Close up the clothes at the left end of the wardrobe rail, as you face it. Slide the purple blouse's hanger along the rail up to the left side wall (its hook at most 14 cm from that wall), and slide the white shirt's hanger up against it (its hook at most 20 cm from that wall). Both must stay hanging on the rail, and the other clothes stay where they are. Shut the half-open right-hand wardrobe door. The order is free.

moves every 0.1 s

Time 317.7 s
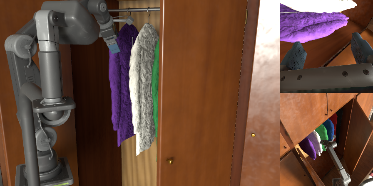C513 R474512535527576559519556420094

R489491528490469477500
R489492526490470478500
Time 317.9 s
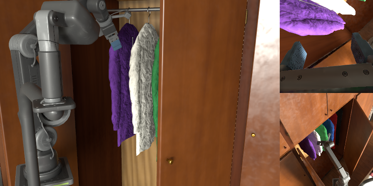C513 R472510541526576560546545423094

R489493525491472479500
R489494523492475481500
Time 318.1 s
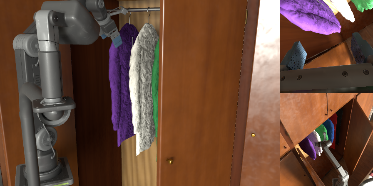C513 R470509547526576560567531432094

R488494520493477483500
R489495518494479485500
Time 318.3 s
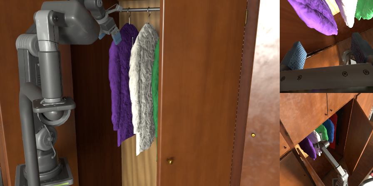C513 R467508551525576560580519443094

R490495516495482487500
R492496513496486489500
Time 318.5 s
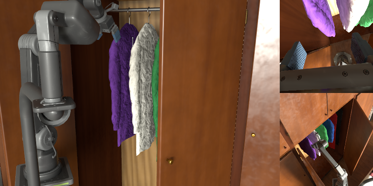C513 R465506554524576560588509453094

R493497510497489491500
R495499507498492494500
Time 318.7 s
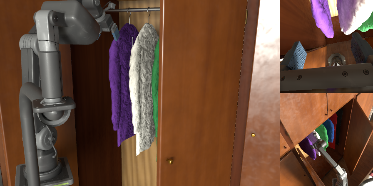C513 R464506556525576560592502460094

R497499504499495496500
hold
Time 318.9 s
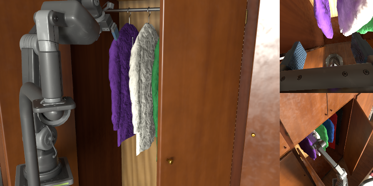C513 R463506557525576561593500463094

hold
hold
R502500505501500500500
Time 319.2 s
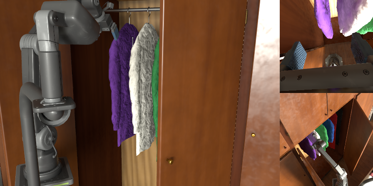C513 R463506557525576561593500463094

R504499512502500500500
R507499523503500499500
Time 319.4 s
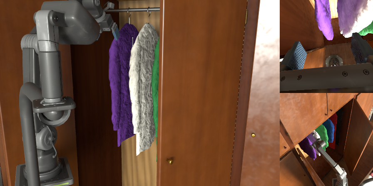C513 R464506559525575562593500463094

R511499533505500498479
R514499542506500497500
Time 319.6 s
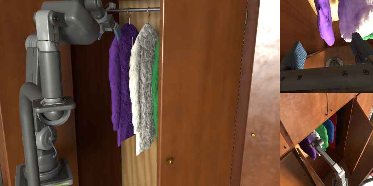C513 R466505566526572564593500463094

R516499545507500497500
R516500544506500498500
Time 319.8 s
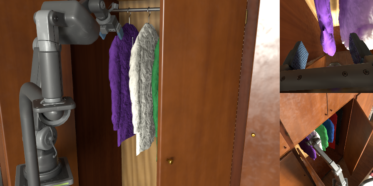C513 R469505573527570567593500463086

R515499540506500498500
R514500538505500498500
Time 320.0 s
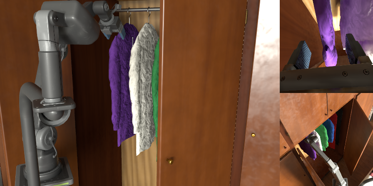C513 R473505584528565570593500463073

R514500534505500498500
R511500526
